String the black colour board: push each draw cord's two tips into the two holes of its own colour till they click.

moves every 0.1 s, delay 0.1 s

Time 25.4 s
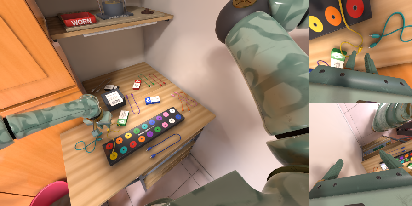C547 R607557293500600500406500465110e544516325 L433637335500599511400500498026e400559270 E480547

L499508499491507500500
L499510499
L499507499
L500503499
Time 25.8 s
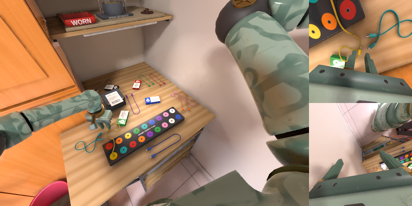C547 R607557293500600500406500465110e544516325 L433641335501600500400501506026e405561272 E480547

hold
hold
hold
L500502504
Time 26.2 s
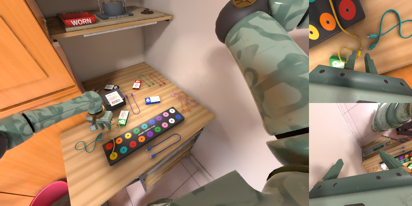C547 R607557293500600500406500465110e544516325 L433641335500600500400500506026e405561272 E480547

L502504509
L504506511500501501500
L503507510
L501508506
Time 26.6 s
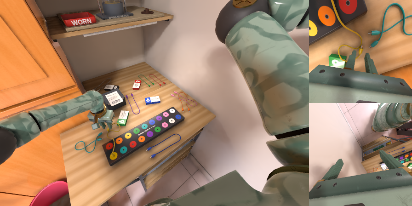C547 R607557293500600500406500465110e544516325 L434643338500600500400500507026e411564275 E480547

L500509502
L500508500
L501506499
L500503496
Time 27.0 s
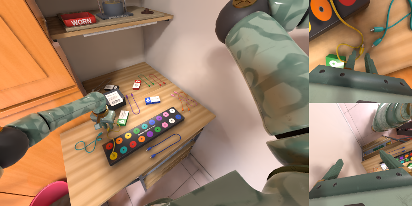C547 R607557293500600500406500465110e544516325 L434647339500600500400500507026e413566275 E480547

L499502493
L499502490
L499502489
L499502491
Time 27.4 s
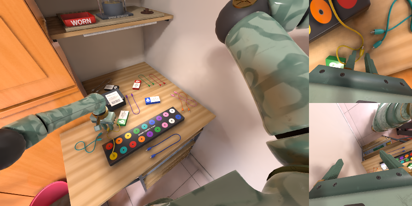C547 R607557293500600500406500465110e544516325 L434647337500600501400500507026e409565273 E480547

L499503495
hold
hold
L499503497499501500474
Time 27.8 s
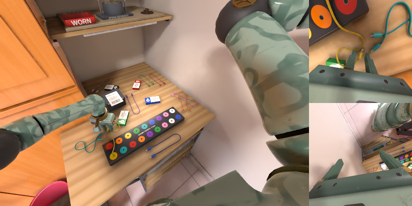C547 R607557293500600500406500465110e544516325 L434647336500600501400500507026e408565273 E480547

hold
L499503497
hold
hold
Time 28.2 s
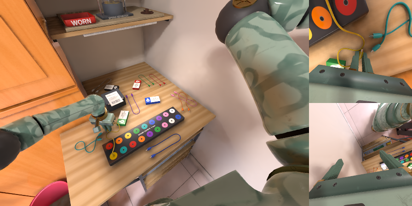C547 R607557293500600500406500465110e544516325 L434647336500600500400500507010e408565273 E480547

hold
L499492496500501500500
L499481492501502500500
L500467488504497500500
L501459480506490499500e465469487
